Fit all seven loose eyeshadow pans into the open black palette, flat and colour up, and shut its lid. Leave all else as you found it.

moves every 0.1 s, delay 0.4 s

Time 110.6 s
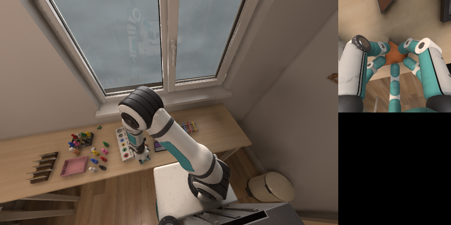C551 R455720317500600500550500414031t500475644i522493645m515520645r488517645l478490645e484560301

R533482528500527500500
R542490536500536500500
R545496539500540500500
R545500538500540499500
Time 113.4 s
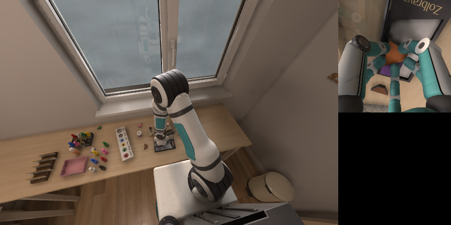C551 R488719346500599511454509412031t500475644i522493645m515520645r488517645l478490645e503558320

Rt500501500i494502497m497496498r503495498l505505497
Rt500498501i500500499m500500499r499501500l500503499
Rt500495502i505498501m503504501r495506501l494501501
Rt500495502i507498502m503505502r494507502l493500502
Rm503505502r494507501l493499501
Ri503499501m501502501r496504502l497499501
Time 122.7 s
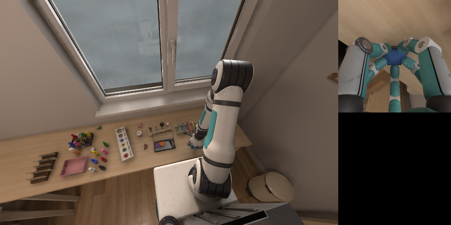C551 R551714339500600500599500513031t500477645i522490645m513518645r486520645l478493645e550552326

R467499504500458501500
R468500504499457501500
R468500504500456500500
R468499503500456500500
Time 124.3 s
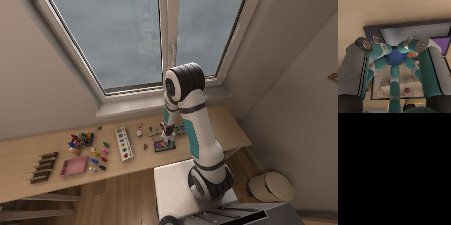C551 R499713346500600500431500572031t500477645i522490645m513518645r486520645l478493645e514552320

hold
hold
R503500498504500500500
R503501498507501501500
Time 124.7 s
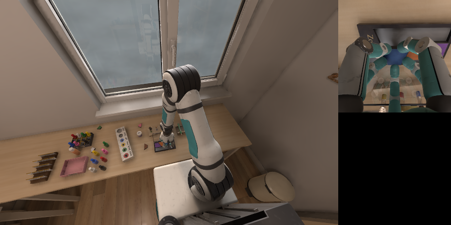C551 R498716347500600500427500569031t500477645i522490645m513518645r486520645l478493645e512555322

R501501498507501502500
R500501498
R500501498502500501500
hold
hold
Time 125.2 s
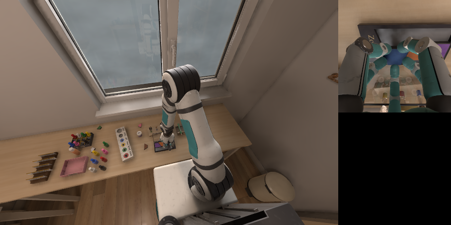C551 R498716347500600505428496569031t500477645i522490645m513518645r486520645l478493645e511555322

hold
R502502500500501499500
R502504501499501499500
R501506501
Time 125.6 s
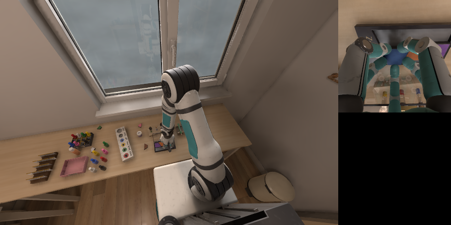C551 R498717346498600508428493569031t500477645i522490645m513518645r486520645l478493645e511555322

R501505500
R500503500
R499500500
hold
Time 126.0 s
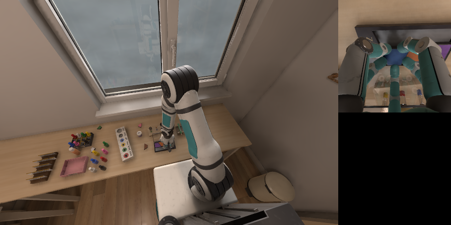C551 R498718346499600508428494570031t500477645i522490645m513518645r486520645l478493645e510556323

R500499499
hold
hold
hold
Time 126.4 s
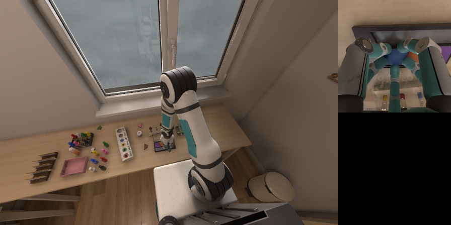C551 R498719347499600507428494570031t500477645i522490645m513518645r486520645l478493645e510557324

Rt500502499i495504498m497496498r504495498l505501498
Rt500497500i501502500m501501500r500499500l499499500
Rt500494501i505501501m504505501r497503501l494498501
Rt500493502i506501501m504506502r497504501l493498502
hold
Rl497499501
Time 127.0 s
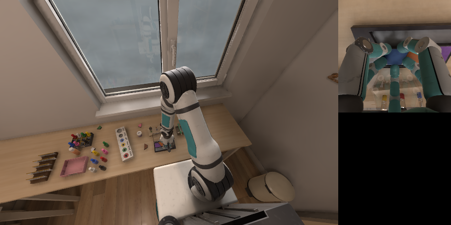C551 R498719347499600507428494570031t500477645i522490646m513518645r486520646l478493645e509557324

R501496499t500499500i502499500m501501500r499502500
R501491499r499502500
R501487499t500498500i502499500m502502500r498502500l498499500
R501485500t500498500
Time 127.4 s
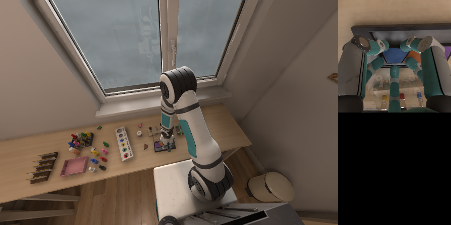C551 R498719347499600507428494570042t500471647i528491647m517524647r483523646l472491647e509557324

R501489500r499501500
hold
hold
hold
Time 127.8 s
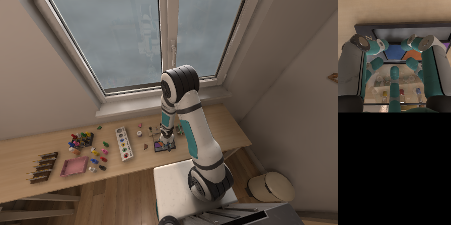C551 R498716346499600507428494570046t500469647i529491647m518525647r482525647l471491647e511555322

R501489499t500504500i497501500m497496500r502497500l504501500
R500478499500502500500t500503499i497501499m497496499r502497499l504501499
R497465500499510500500t500507498i492503497m495492497r505493497l509503497
R490458501499519501500t500502500i498500500m499499500r501499500l502501500
R476461504499528502500t500502499i498500499m498498499r501499499l502501499
